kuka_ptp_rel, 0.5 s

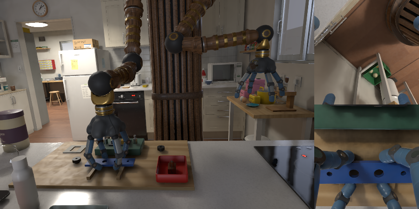R joints 3 18 3 70 -1 -88 -48, 665 -298 886, 0 0 -100, 74 67 0, 65, tips 0 -43 179, 43 0 179, 0 42 179, -43 1 179. L joints -64 47 130 132 -34 -96 9, 338 381 1044, 0 0 -100, 0 -100 0, 195, tips 0 110 179, 110 0 179, 0 -110 179, -110 0 179. Torso joints 665. Camera 1289 -91 1231, -97 -4 -22, -3 100 -5

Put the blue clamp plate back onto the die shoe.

R: PTP_REL {A1 -0.04, A2 -1.02, A3 -0.07, A4 5.90, A5 0.07, A6 -4.85, A7 0.01}
R: GRIP(45.9)
R: SET_thumb({thumb_x 0.0, thumb_y 5.0, thumb_z -1.2})
R: SET_index({index_x -7.5, index_y 0.8, index_z -3.1})
R: SET_middle({middle_x 0.0, middle_y -6.4, middle_z -1.7})
R: SET_ring({ring_x 7.2, ring_y -1.8, ring_z -2.0})
L: PTP_REL {A1 -0.01, A2 0.00, A3 0.08, A4 0.06, A5 0.08, A6 -0.02, A7 -0.07}
